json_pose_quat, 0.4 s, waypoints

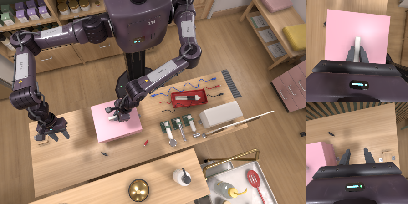R 449 -556 175, 40 -6 -91, -15 -99 0, 42. L 429 -281 129, -3 -46 -89, -100 6 0, 16. Base. Camera 695 -216 1035, -29 16 -94, 37 93 5
{"right": {"position": [0.449, -0.556, 0.175], "rotation": [0.015, 0.975, -0.076, 0.207], "gripper": 0.042}, "left": {"position": [0.429, -0.281, 0.129], "rotation": [0.176, 0.665, -0.708, 0.162], "gripper": 0.016}, "base": [0.000, 0.000, 0.000]}

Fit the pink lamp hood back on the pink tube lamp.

{"left": {"position": [0.429, -0.281, 0.120], "gripper": 0.000}}
